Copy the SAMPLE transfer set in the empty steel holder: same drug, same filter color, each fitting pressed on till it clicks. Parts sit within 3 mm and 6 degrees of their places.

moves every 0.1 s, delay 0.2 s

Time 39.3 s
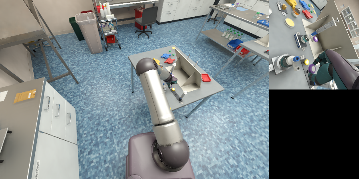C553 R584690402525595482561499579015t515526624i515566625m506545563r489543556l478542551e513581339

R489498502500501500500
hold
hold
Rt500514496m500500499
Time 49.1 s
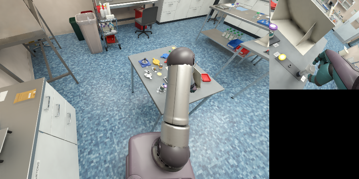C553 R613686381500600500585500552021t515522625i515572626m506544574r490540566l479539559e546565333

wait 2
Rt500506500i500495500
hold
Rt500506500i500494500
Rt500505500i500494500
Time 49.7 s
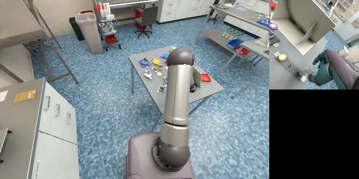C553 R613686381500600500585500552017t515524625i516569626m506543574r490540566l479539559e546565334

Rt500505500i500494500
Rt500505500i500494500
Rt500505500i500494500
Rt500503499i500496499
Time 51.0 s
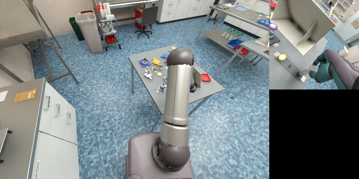C553 R613686381500600500585500552004t515533625i516559626m506544568r490540560l479540555e546565334

Rm500500497r500501497l500501498
R500498499
R500491499m500500497r500501498l500501498
R500481499
R500467499
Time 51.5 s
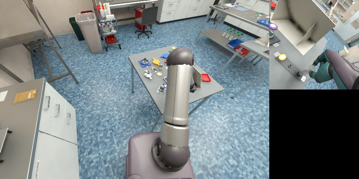C553 R613686381500600500585500552004t515533625i516559626m506544565r490541557l478541552e545565334

R498457500
R491449505
R482446512
R470450520t502514496i502488496m500501500r499501500
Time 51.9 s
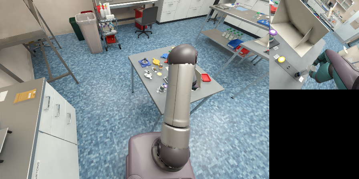C553 R613675381500600500586500552004t515533624i516558625m507544563r490542556l478542551e544559329

R461457527
R453467533
R449476536500501500500
R446483537
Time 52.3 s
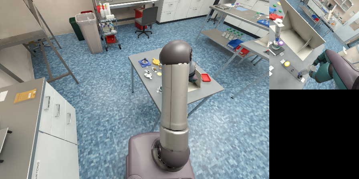C553 R603660388500600500585500552004t515533625i516559625m507545563r490543556l478542551e534552323

R446487537
R448489536
R453492533
R462498526
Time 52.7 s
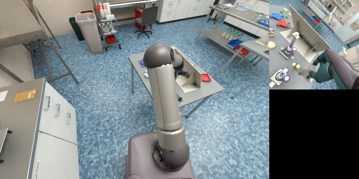C553 R586654401500600500586500551004t515533625i516559625m507545563r490543556l478542551e521555323

R473503518
R484504510
R493503505
hold
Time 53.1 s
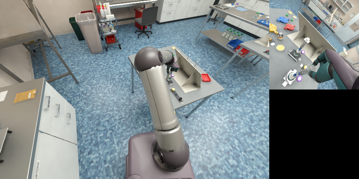C553 R574653410500600500586500551004t515533625i516559625m507545563r490543556l478542551e513559325

hold
hold
R501500498
R501502498
R501504498500501501500
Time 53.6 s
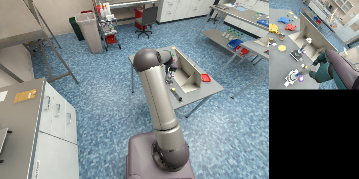C553 R573654411500600500586500551004t515533625i516559625m507545563r490543556l478542551e512560326

R501506498t503514496
R501507498
R500507498
R500507498501501500500
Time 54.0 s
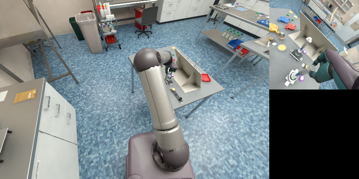C553 R573656410499600500586500550004t516533625i516559625m507545563r490543556l478542551e512561326

R500507498
R501506498
R501506498
R501507499
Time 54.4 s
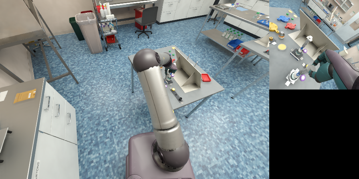C553 R573658410499600501587500550004t517533625i516559625m507545563r490543556l478542551e512562327

R501507499
R501507499
R501499499
hold
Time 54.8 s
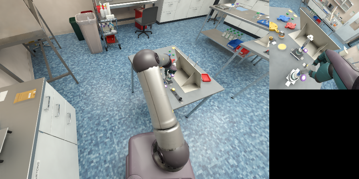C553 R573660410499600501587500550003t517533625i516558625m507545563r490543556l478542551e511563328

R500499499
hold
hold
hold
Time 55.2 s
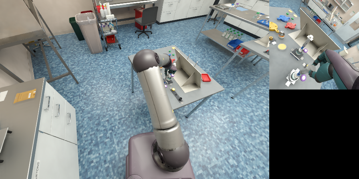C553 R573660410499600501587500550003t517533625i516558625m507545563r490543556l478542551e511563328

R501495499
R501490499
R502486499t500514495
R501486498499500501500
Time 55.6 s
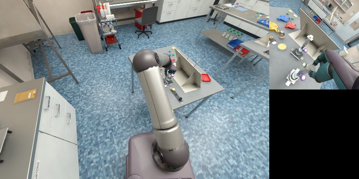C553 R573659410499600501587500550004t517533625i516558625m507545563r490543556l478542551e511563328

hold
R501495499
hold
hold
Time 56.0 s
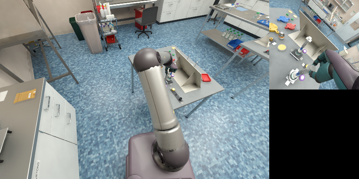C553 R573656410499600500587501550003t516533624i516558625m507545563r490543556l478542551e512561326

hold
R501500499
R501503499500499499500
R500505499500498499500
R500507499499497499500
R500507499499496500500
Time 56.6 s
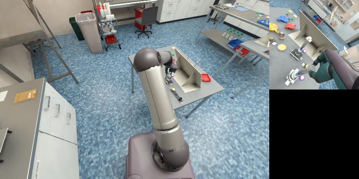C553 R573656410499600500587501550003t516533624i516558625m507545563r490543556l478542551e512561326

R501507499499496500500
R501507499
R501507499
R500507499
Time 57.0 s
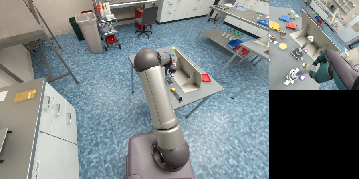C553 R573658410500600499585501553003t516533624i516558625m507545563r490543556l478542551e513562327

R501507499
R501507499
R501507499
R501506499
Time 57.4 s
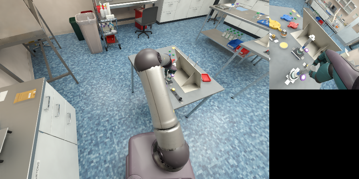C553 R573661410500600498584501554003t516533624i516558625m507545563r490543556l478542551e513563328

R501504499
R501499499
hold
hold
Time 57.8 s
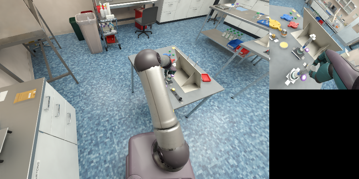C553 R573662410500600499584501554003t516533624i516558625m507545563r490543556l478542551e513564329

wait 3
R501500498
R501502498t502515495i502487495
R500504498
R500507499i501487496
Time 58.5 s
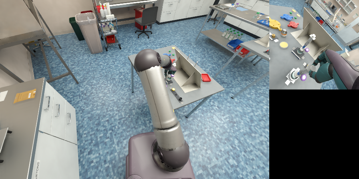C553 R573662410500600498584501554003t516533624i516558625m507545563r490543556l478542551e513563329

R500509499
R500512498
R500513498
R500514497t501515495i502487495
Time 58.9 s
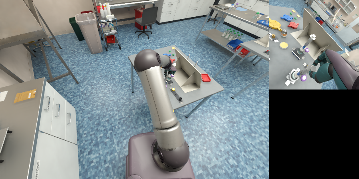C553 R573663411500600499584500554003t516533624i516557625m507545563r490543556l478542551e513564329

hold
R500512497
R500508497
R500503497
R500499497
R500496498
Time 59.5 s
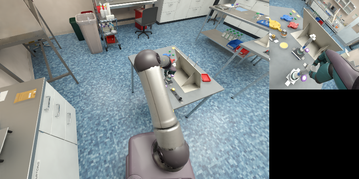C553 R573663411500600500584500554004t516533624i516557625m507545563r490543556l478542551e513564330

R501494498
R501494498
R501494498
hold
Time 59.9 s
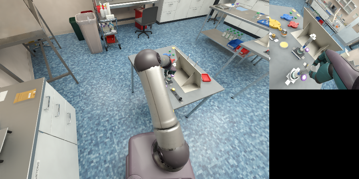C553 R573662410500600498584501554004t515533624i516557625m507545563r490543556l478542551e513563328

hold
hold
R501501500
R501502500
R500503501
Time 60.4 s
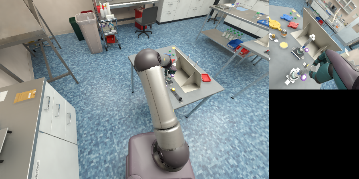C553 R573661410500600498584501554004t515533624i516557625m507545563r490543556l478542551e513563328

R500503501
hold
R501501499
hold
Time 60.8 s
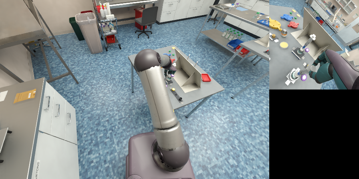C553 R572662411500600498584501554004t515533624i516557625m507545563r490543556l478542551e513564329

hold
R501499499
Rt501512497i502490497
Rt500504499i500496499
Rt500499500i500501500
Rt500497500i499503500
Rt500495500i499505500
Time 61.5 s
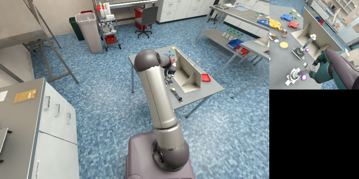C553 R573663411500600498584501554004t515533624i516558625m507545563r490543556l478542551e513564329

Rt500491500i499511500m500498503r500500503l500498504
Rt500494500i500512500m500499504r500499504l500499503
Rt500497500i500508500m500499508r501497505l501498505
Ri500501500r500498505l501500503
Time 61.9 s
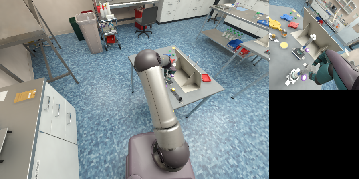C553 R573663411500600498584501554013t515527624i515564625m507544564r490543557l478541552e513564329

Rm500500506r500499505l500500503
Rr500501503l500500502
Rr500500502l500500502
hold
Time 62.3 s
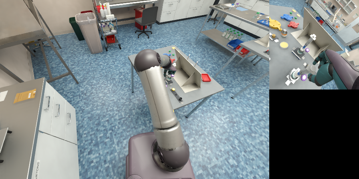C553 R573663411500600498584501554019t515523624i515571625m507543572r490540563l478540557e513564329

Rr500500501l501500501
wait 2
R501487499l500499501
R501474498
R500460494
R498454488
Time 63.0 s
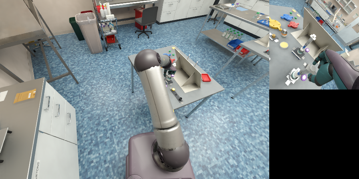C553 R573662411500600498584501554019t515523624i515570625m507543574r490540566l479540559e513564329

R496459481
R495468477
R497482480
hold
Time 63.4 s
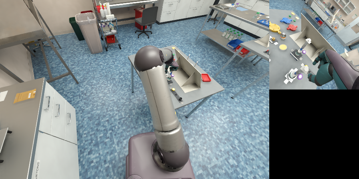C553 R572649408500600499584501554019t515523624i515570625m507543574r490540566l479539560e513556322

hold
hold
hold
hold
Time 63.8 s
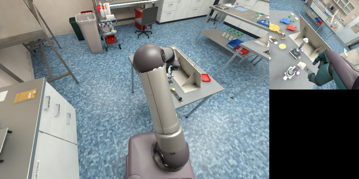C553 R571644404500600499584501554019t515523624i515570625m507543574r490540566l479539560e512552317

hold
hold
hold
hold
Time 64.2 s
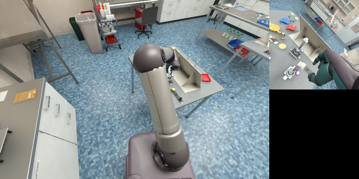C553 R571644403500600498584501554019t515523624i515570625m507543574r490540566l479539560e512552317

hold
hold
hold
hold
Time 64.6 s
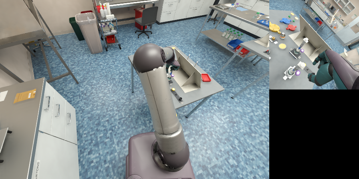C553 R571644403500600498584501554019t515523624i515570625m507543574r490540566l479539560e512552317

done
